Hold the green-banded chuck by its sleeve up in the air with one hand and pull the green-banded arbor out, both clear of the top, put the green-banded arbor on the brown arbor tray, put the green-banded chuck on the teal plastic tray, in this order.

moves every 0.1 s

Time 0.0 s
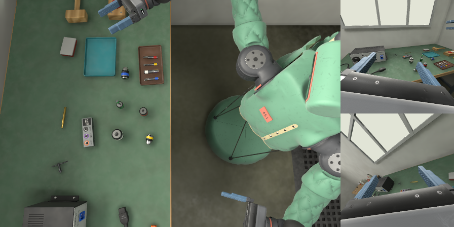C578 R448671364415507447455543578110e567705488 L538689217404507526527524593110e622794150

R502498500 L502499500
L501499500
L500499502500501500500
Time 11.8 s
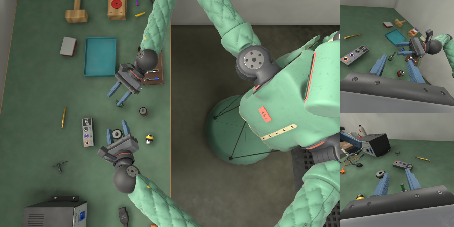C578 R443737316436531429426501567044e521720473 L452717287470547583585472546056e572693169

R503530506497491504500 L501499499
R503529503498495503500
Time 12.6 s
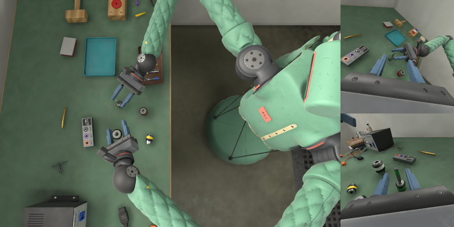C578 R444751318441526424421500561044e524721475 L452717287470547583585472546056e572693169

R501498500500500500460e496505498
R501498500500500500460
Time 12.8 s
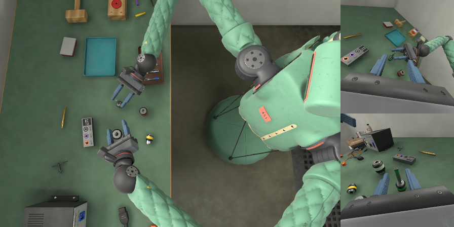C578 R443751317441526424421500561044e524722475 L452717287470547583585472546056e572693169

hold
hold
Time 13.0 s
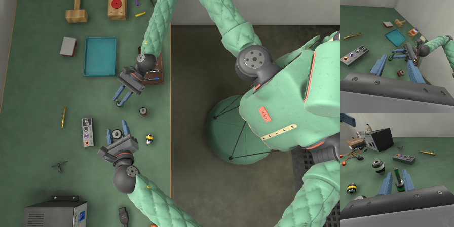C578 R443751318441526424421500561027e524722475 L452717287470547583585472546056e572693169

R502498500500500500473
hold
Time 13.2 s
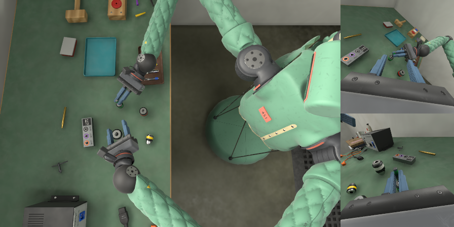C578 R444751318441527424421500561008e525722475 L452717287470547583585472546056e572693169

hold
R501498499
hold
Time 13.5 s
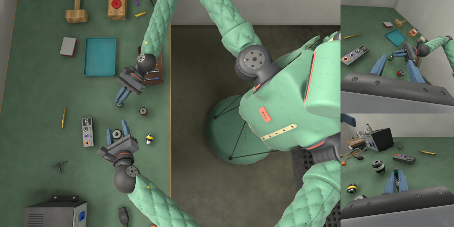C578 R444751317441527424421500561008e524722475 L452717287470547583585472546056e572693169

hold
R501497500
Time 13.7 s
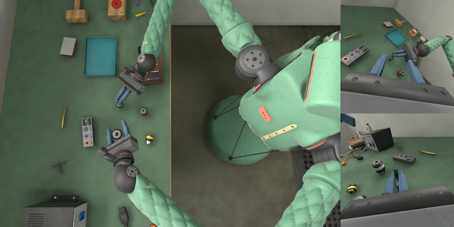C578 R443751317441527424421500561008e524722475 L452717287470547583585472546056e572693169

R501491500500501500500 L501499501
R501483500500502500500 L500500503
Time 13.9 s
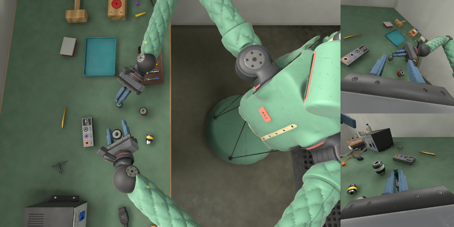C578 R443749317441527424421500562008e524722475 L452717288470547583585472546056e572693169

R501474499501504499500 L499501505
R500467498503506497500 L499501506
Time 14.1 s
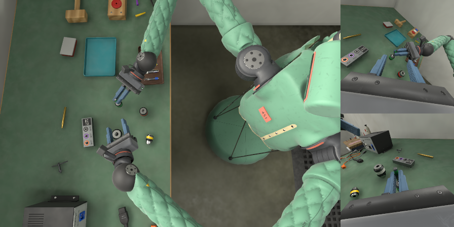C578 R443744317438529427423501564008e524721475 L451718289470547583585472546056e571694169

R498463493504509495500 L498502507
R497462489505512495500 L498504508
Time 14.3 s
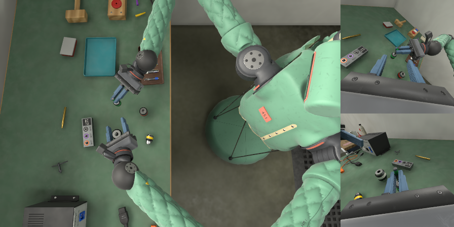C578 R442736316435533432428501569008e521720473 L451718290470547583585472546056e571694170

R496464486506514494500 L497505511
R496468485506514493500 L496506512
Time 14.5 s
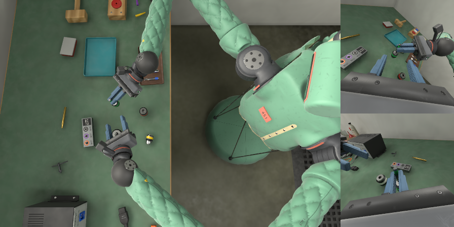C578 R442731314431538438434501575008e513722468 L450720292470547583585472546056e569694172

R497471485505514493500 L495506513
R498471485505514494500 L496505512
